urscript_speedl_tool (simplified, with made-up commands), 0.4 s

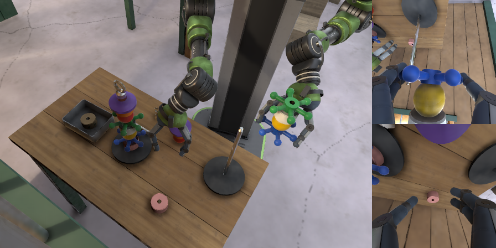R -12 753 446, -5 90 -42, 100 1 -10, 64, tips 0 -41 145, 12 40 147, -12 40 146. L 288 612 430, -54 56 -63, 76 0 -65, 100, tips 0 58 146, 12 -60 147, -12 -58 147. Base. Camera 880, 4 81 58, 100 -5 0

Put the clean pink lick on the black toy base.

right: speedl(in_tool([-0.109, -0.048, 0.143, -0.16, -0.27, -0.24]), a=5)
right: rq_move(124)
right: set_thumb([0.000, 0.000, 0.000])
right: set_index([0.000, 0.000, 0.000])
right: set_middle([0.000, 0.000, 0.000])
left: speedl(in_tool([0.000, 0.000, 0.000, 0.00, 0.00, 0.00]), a=5)
left: rq_move(82)
left: set_thumb([0.000, 0.000, 0.000])
left: set_index([0.000, 0.000, 0.000])
left: set_middle([0.000, 0.000, 0.000])
set_base([0.000, 0.000, 0.000])
